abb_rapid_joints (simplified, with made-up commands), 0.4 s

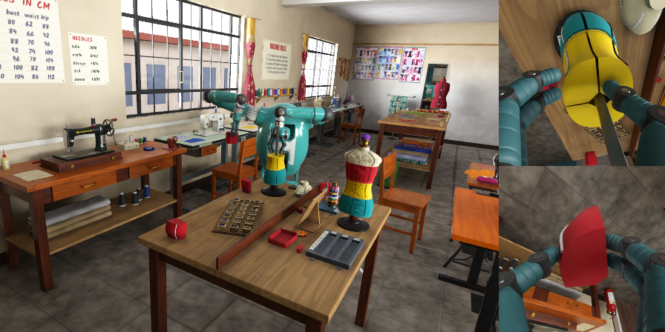R joints 107 102 -74 141 108 -97 46, 289 -327 1073, 6 -20 -98, 96 28 1, 44, tips 0 -31 145, 12 29 146, -12 32 146. L joints 108 33 -76 84 90 -86 -53, 515 -18 1028, 20 -1 -98, 58 81 11, 44, tips 0 31 145, 12 -30 147, -12 -30 147. Torso joints 473. Base. Camera 2509 55 1492, -96 -11 -27, -13 99 5
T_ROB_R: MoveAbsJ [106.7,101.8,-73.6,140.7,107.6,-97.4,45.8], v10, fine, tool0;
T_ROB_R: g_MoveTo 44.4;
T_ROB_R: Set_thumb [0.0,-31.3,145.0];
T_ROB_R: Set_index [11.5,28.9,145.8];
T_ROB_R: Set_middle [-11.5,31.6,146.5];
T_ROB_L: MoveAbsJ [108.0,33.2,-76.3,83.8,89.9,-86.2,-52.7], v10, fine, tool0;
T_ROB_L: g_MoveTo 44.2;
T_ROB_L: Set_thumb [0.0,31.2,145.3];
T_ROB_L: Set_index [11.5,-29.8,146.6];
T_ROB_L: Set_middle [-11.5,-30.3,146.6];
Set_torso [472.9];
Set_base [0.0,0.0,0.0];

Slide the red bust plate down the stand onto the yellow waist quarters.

T_ROB_R: MoveAbsJ [106.8,101.7,-73.5,140.6,107.7,-97.5,46.0], v10, fine, tool0;
T_ROB_R: g_MoveTo 29.7;
T_ROB_R: Set_thumb [0.0,-15.4,140.8];
T_ROB_R: Set_index [11.5,17.3,143.0];
T_ROB_R: Set_middle [-11.5,17.0,142.8];
T_ROB_L: MoveAbsJ [109.9,35.7,-74.8,85.2,92.3,-89.6,-50.9], v100, fine, tool0;
T_ROB_L: g_MoveTo 59.7;
T_ROB_L: Set_thumb [0.0,41.2,145.3];
T_ROB_L: Set_index [11.5,-40.2,146.5];
T_ROB_L: Set_middle [-11.5,-40.1,146.8];
Set_base [0.0,-0.2,0.0];
